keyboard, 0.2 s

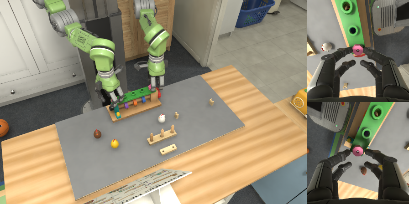R -164 753 673, 0 100 0, 80 0 -61, 34, tips 18 -25 147, 18 25 146, -18 25 146, -18 -25 147. L 24 757 769, 0 100 0, -19 0 98, 22, tips 18 19 147, 18 -20 146, -18 -13 145, -18 14 145. Base. Camera 869, 2 75 66, 100 -2 0

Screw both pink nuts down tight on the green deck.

R> f2 L> x15
